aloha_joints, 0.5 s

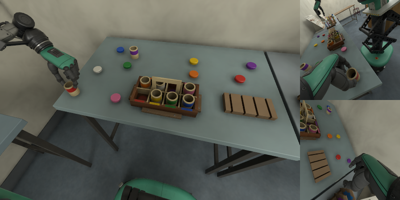R joints 126 82 -104 113 91 -61 -6, 518 -319 189, 9 -14 -99, 82 58 -1, 28, tips 15 17 124, 15 76 126, 7 44 74, -10 40 66, -21 39 60. L joints 77 75 -72 73 122 -98 -86, 423 431 51, -26 0 -97, 0 100 0, 23, tips 15 -19 124, 15 -71 125, 6 -43 74, -10 -40 66, -21 -39 59. Torso joints 193. Base. Camera 158 20 429, 56 18 -81, 24 -97 -5
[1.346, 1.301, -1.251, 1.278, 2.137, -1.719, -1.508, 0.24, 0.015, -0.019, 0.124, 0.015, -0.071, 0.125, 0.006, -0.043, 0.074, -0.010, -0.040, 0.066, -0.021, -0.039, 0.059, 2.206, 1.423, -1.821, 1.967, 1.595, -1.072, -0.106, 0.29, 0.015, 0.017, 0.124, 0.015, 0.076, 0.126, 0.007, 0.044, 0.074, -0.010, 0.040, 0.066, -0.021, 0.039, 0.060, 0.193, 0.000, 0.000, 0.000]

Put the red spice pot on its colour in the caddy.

[1.347, 1.335, -1.231, 1.371, 2.164, -1.661, -1.386, 0.07, 0.016, -0.036, 0.121, 0.017, -0.056, 0.122, 0.006, -0.043, 0.069, -0.010, -0.040, 0.061, -0.021, -0.039, 0.055, 2.206, 1.424, -1.821, 1.966, 1.595, -1.071, -0.106, 0.30, 0.015, 0.017, 0.124, 0.015, 0.076, 0.126, 0.007, 0.044, 0.074, -0.010, 0.040, 0.065, -0.021, 0.039, 0.060, 0.193, 0.000, 0.000, 0.000]
